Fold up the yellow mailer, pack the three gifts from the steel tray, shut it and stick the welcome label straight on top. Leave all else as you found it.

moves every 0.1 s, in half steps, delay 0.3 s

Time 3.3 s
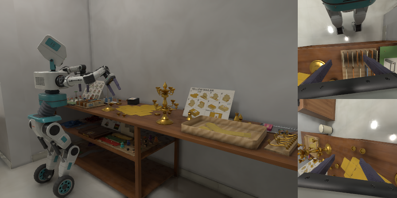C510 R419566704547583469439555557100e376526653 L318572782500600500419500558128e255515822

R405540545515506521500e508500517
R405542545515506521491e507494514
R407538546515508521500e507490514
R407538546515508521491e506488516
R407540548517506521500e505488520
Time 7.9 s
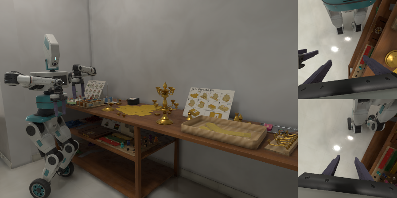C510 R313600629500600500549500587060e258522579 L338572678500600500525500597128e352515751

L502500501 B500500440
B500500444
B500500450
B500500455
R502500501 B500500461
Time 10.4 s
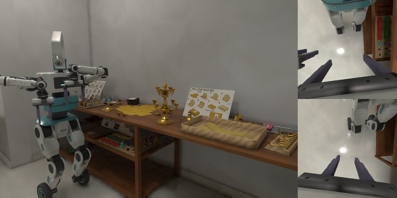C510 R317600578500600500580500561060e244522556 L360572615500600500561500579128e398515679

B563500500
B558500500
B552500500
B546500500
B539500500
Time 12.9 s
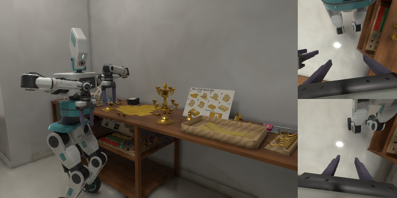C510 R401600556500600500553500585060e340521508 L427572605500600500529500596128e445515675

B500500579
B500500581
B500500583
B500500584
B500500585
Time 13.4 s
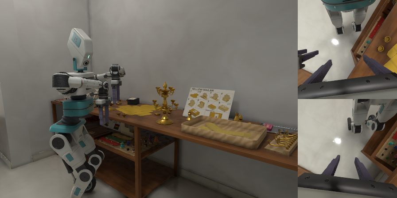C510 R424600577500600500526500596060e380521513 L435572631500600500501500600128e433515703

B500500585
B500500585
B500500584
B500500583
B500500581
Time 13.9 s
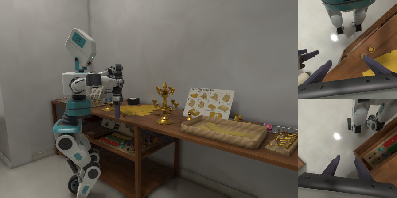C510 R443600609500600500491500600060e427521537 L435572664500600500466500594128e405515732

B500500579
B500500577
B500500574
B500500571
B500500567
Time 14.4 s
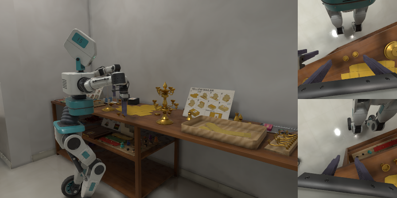C510 R449600641500600500461500592060e456521567 L425572691500600500439500579128e376515747

B500500563
B500500559
B500500555
B500500550
B500500544
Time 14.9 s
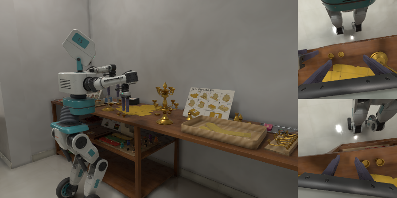C510 R448600665500600500441500581060e470521592 L412572708500600500422500563128e354515751

R501500498 B500500538
B500500533
L502500499 B500500528
B500500522
B500500515
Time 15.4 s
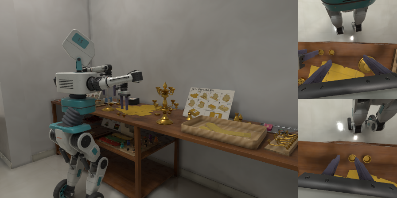C510 R442600684500600500428500569060e478521619 L400572720500600500412500548128e332515751

R501500498 B500500509
hold
hold
R500504500
R502522501
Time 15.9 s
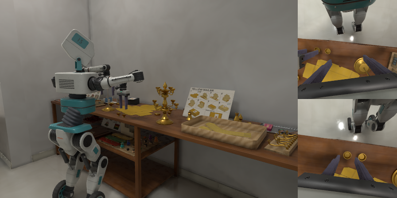C510 R440600689500600500424500565060e479522625 L396572722500600500410500543128e327515750

R503542503
R503550503
R503548503500498500500
R502528501
hold
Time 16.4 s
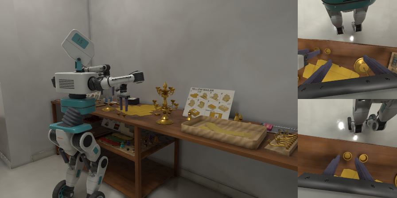C510 R441608689500600500424500565060e480524627 L396572722500600500410500543128e327515750

R500500500
hold
hold
R500514500
R500528500
R501534498e503520503
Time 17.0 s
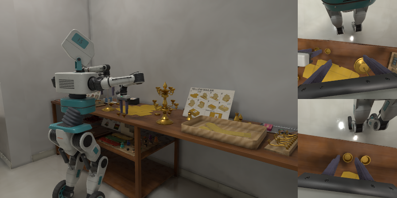C510 R441611689500600500424500564060e480525628 L396572722500600500410500543128e327515750

R501530498e501528502
R500520500
hold
hold
R499498498500500500478
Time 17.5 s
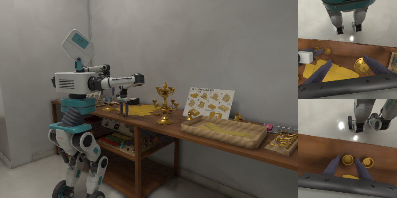C510 R441618689500600500424501565060e480529629 L396572722500600500410500543128e327516750

hold
R500500500
hold
hold
R502500499500500500500
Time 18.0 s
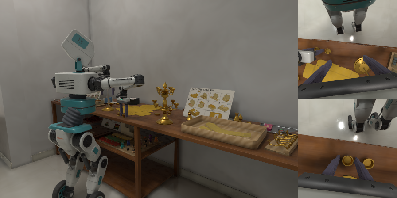C510 R441618689500600500424500565060e480529629 L396572722500600500410500543128e327516750

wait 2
R512482495 L460498516
R524466488 L421498533
R555464471501500498506 L403496539
R587474451 L406494533
R503500495502500501490 L503498495 B500500500
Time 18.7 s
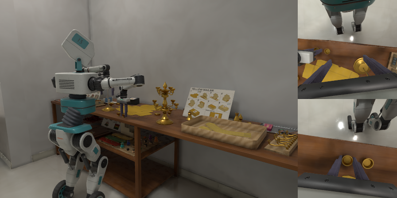C510 R441617689499600500423499564043e480529627 L390572725500600500410500543128e319516754

hold
L527502484501500502500
hold
R509500490
hold
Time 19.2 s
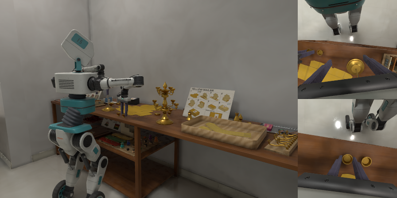C510 R441616690494600505423492563042e480531622 L383572728500600500410500543128e314517756

R506500491 L502500499
R506502493496500499506
R503502495
R503502497497500497500
R503502497497500497528
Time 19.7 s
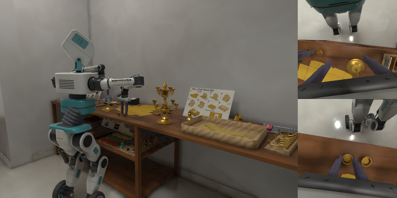C510 R441616690495600504423493563042e480531623 L382572728500600500410500543128e313517756

R503502497494502492500
R503502495489502487500
R503502495491502487500
R502498499
R500462500499496498500
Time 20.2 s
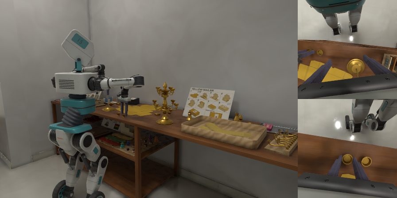C510 R441616690496600503423495564042e480530624 L382572728500600500410500543128e313517756

R497418503501490498500
R495398505505482495500
R494404507508474492500e495470486
R497438505506478493500e495474497
R499476502
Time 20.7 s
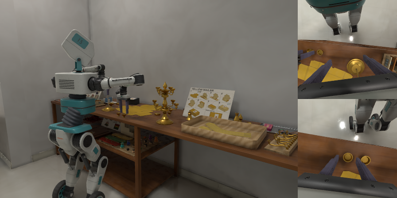C510 R441605689503600500420502561070e480526626 L382572728500600500410500543128e313517756

hold
hold
hold
B497500505
B490500515
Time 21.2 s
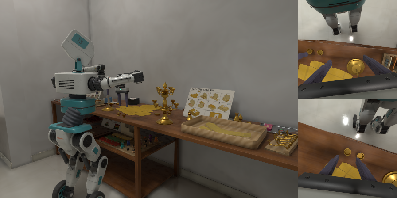C510 R441594690506600505414503551070e479523625 L382572728500600500410500543128e313517756

B482500527
R496498499 B474499539
L498500499 B467498550
L498500499 B461498560
R500500500 B457498567
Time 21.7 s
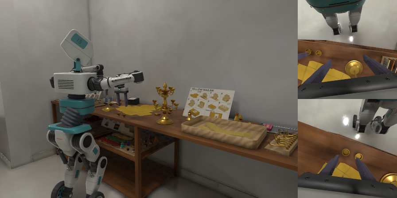C510 R436594691506600505411503546070e477522629 L375572726500600500407500538128e302517747

L498498499 B454497572
R500500500500498500500 B451496575
R500500500 B450496576
B451497576
B453497573
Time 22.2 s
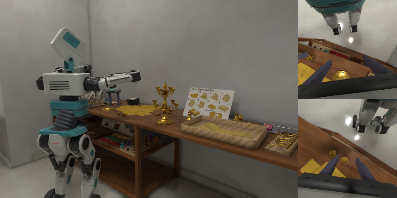C510 R414594691504600506403503523070e469522642 L347572710500600500401500514128e270517711

B457497568
B461497560
R502500501 B467498551
B473499541
B481500531
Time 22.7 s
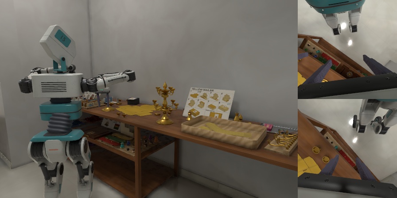C510 R392594684503600507400503495070e458522652 L322572684500600501401501487128e248517666

B489500518
R502502501500502500500 L501502502
hold
hold
hold
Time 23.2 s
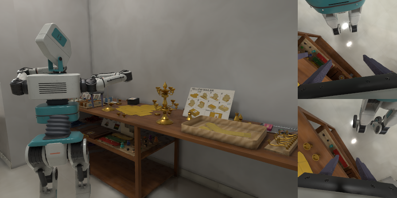C510 R383594679502600507402503483070e454522655 L314572671500600501403501475128e243517648

hold
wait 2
L501500498
L505502495499498498500
L511504490493496494500e498500499
L519506484490494491500e500500500
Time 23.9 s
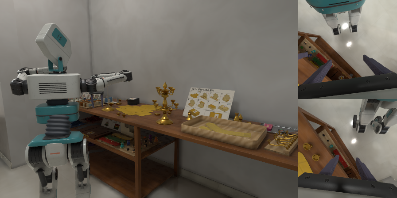C510 R383594679502600507401503484070e454522654 L314572671500600500403500475128e243517648

L526506478487490488500e496502499
L534508472484486483500e495498497
L540506467478482480500e493498496
L547502463475478479500e491500496
L554496460469474475500e493500496
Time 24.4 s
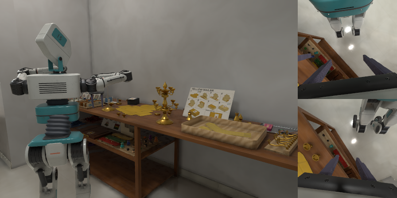C510 R383594679502600507401503484070e454522654 L319573667508599492405505469128e243517648

L560490460466468472500e491502496
L567480466462462471500e489502495
L572470471458458470500e489504495
L575462483452452471500e489504495
L575452499448444470500e487504494
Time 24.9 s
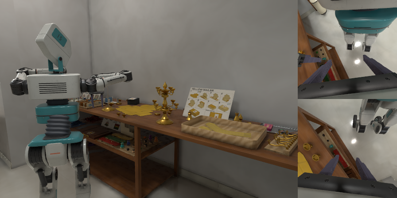C510 R383594679502600507401503484070e454523654 L331573658531591474416513447128e241517647

L571444521444438471500e485506494
L565440542439434472500e487506494
L558440569435430472500e486504492
L545444597432424474500e484504492
L523454624428418475500e484504492
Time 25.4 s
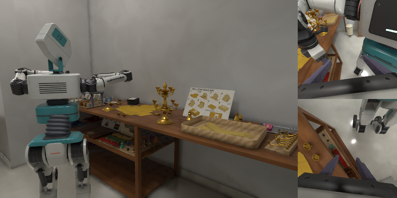C510 R383594679502600507401503484070e454522654 L353560657572559463459493409128e238518645

L499472645424416476500e484504492
L474494663423414478500e484506492
L449518669423412480500e486506492
L435536652426416483500e489500493
L449540617439430488500e502492499
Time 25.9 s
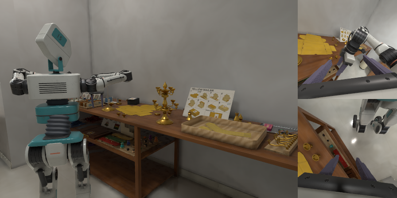C510 R383594679502600507401503484070e454522654 L360549688597525501518435427128e234518643

L476536574454446494500e519484507
L499540543461458500500e532478513
L504550526464464505500e536478514
L500558515463466509500e536482514
L495566503460468512500e536480512
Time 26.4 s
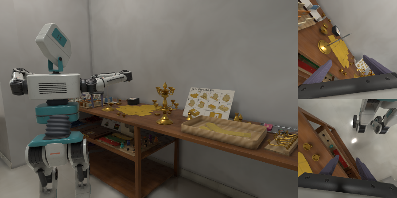C510 R383594679502600507401503484070e454523654 L349557718585527545535407489128e235516643

L490572491459470514500e537478510
L476576488458470518500e535484509
L455574497460468525500e531488508
L434566505465466530500e527494509
L426554505469468531500e523498508
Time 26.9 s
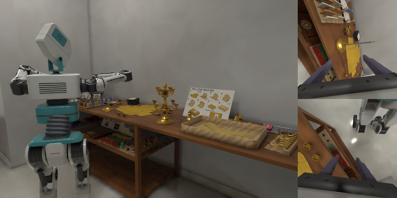C510 R383594679502600507401503484070e454522654 L348573721566553554539415535128e245511647

L426544497470474529500e519502507
L434536485470478527500e517502507
L443530475469482525500
L451524466470486521500
L460518463473488518500
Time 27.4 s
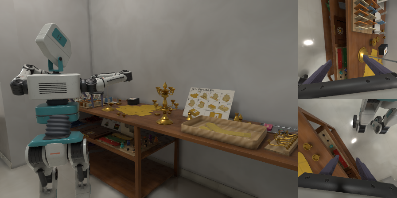C510 R383594679502600507401503484070e454523654 L331590721533582546542443571128e251510649

L467512460473490516500
L475506462476494512500
L480504466479496511500
L483502469481496509500
L488500474486496507500
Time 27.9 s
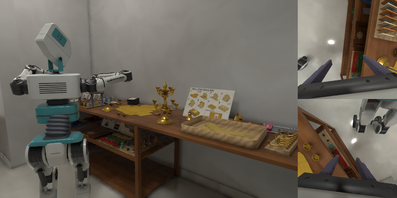C510 R383594679502600507401503484070e454522654 L319596712511596524540473588128e255510650

L492500481491498504500
L495500488493500502500
hold
hold
hold
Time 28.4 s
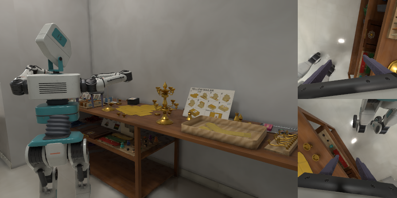C510 R383594679502600507401503484070e454522654 L315596705504599510538490592128e256511651

hold
B500500499
B500500495
B500500488
B500500480
B500500472
L502500501 B500500464
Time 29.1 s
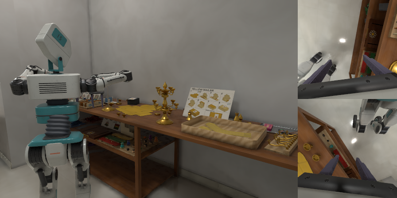C510 R383594679502600507401503484070e454522654 L315596704503600508539491592128e257511651

R502500499 B500500457
B500500450
B500500444
B500500438
L502500501 B500500433
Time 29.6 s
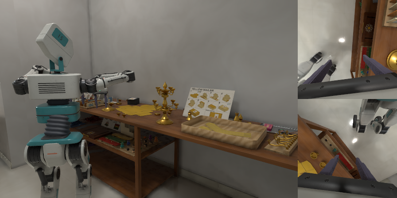C510 R396594672503600507400503498070e464523634 L332596706504600507551491586128e269511663

B500500429
B500500425
B500500422
B500500420
B500500418
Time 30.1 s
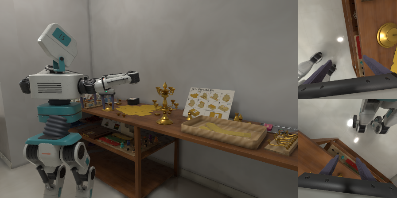C510 R417594654504600506403503523070e473523600 L363596703506600506570491570128e292511678

R501500498 B500500417
B500500417
B500500419
B500500420
B500500423
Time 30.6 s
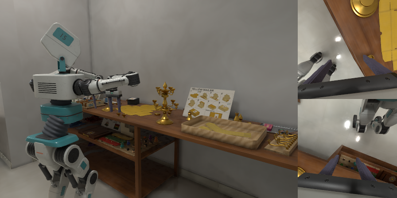C510 R433594629506600504413503548070e473523565 L395596691507600504587492548128e317511686

B500500426
B500500430
R499500502 B500500434
B500500440
B500500446
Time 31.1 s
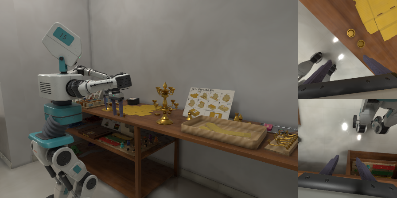C510 R443594596507600502433503574070e459523519 L427596667508600502598492518128e354511686

B500500453
B500500459
L498500501 B500500466
B500500474
B500500483
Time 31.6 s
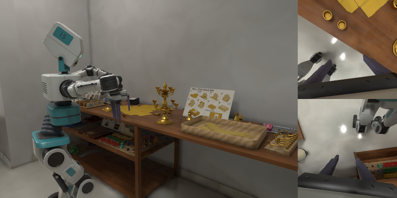C510 R443594573507600501450503586070e444523497 L442596646509600500600491497128e374511681

R501500502 L499500502 B500500491
B501500499
R499500502 B506500510
B513501523
B520501535
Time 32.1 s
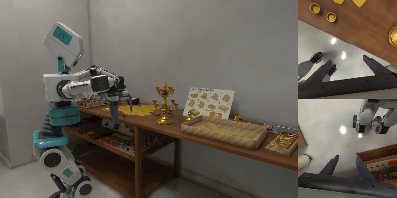C510 R443594566507600500456503590070e439523491 L446596639509600499599491490128e379511679

L501502504 B526501546
R501500502 B531501556
L499500502 B535502564
B539503570
R499500502 B541503574
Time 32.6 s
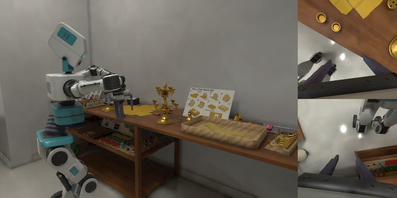C510 R452594585507600501445503584070e461522514 L447596657509600500600491502128e374511691

B542503576
L500500500500498500500 B542503576
B541503574
B538502569
B534502562
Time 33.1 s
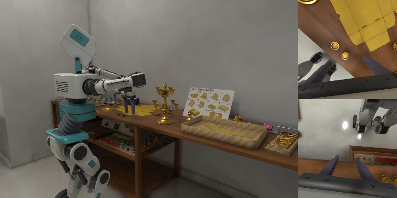C510 R464594630507600503425503566070e493522565 L439596698508600503595491529128e360511711

B529502554
B524501544
B518500532
R501500496 B511500520
L503498497 B505500509
